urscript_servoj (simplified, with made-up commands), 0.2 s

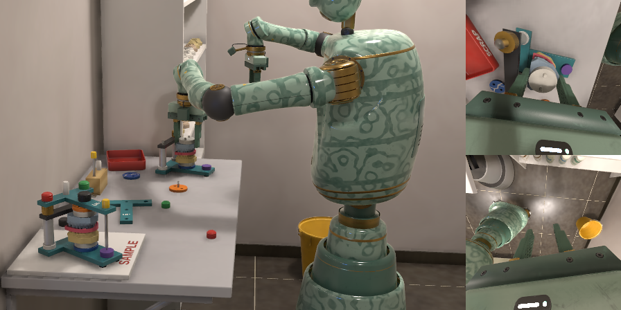R joints 97 72 -77 116 141 -126 59, 417 -354 1041, -1 1 -100, 49 -87 -1, 40. L joints 86 22 -78 86 117 -119 7, 527 91 944, 1 0 -100, -100 9 -1, 53. Torso joints 307. Base. Camera -66 2020 1486, 22 -94 -28, -97 -24 3
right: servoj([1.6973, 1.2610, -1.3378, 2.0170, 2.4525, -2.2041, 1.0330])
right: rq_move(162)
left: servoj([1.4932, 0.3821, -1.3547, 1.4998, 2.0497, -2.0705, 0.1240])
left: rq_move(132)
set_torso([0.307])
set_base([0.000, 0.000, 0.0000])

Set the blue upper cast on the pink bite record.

left: servoj([1.4949, 0.3747, -1.3590, 1.4858, 2.0616, -2.0760, 0.1227])
left: rq_move(97)
set_base([0.000, 0.000, 0.0002])
